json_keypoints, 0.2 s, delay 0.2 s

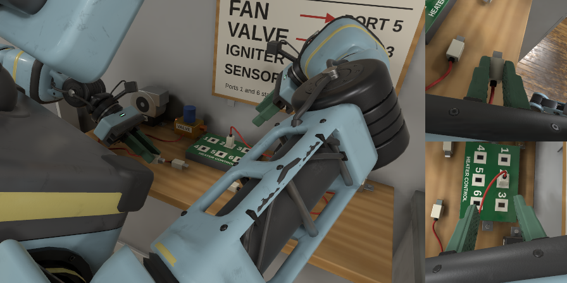R 640 -19 142, -13 58 -80, 87 45 19, 44. L 431 123 57, 25 -78 -57, -92 -37 10, 17. Base. Camera 63 -359 433, 67 56 -49, 66 -75 5
{"right": {"points": [654.6, -88.8, 237.8, 611.8, -33.2, 135.4, 667.4, -4.2, 147.8]}, "left": {"points": [400.6, 216.6, 125.7, 413.7, 116.2, 58.7, 447.8, 129.8, 55.2]}, "base": [0.0, 0.0, 0.000]}

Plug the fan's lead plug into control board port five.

{"right": {"points": [623.9, -108.2, 230.1, 600.7, -52.8, 121.4, 620.4, -5.8, 159.9]}, "left": {"points": [427.1, 198.2, 187.0, 448.8, 103.7, 115.6, 457.4, 117.0, 103.4]}, "base": [-0.2, -0.1, 0.000]}
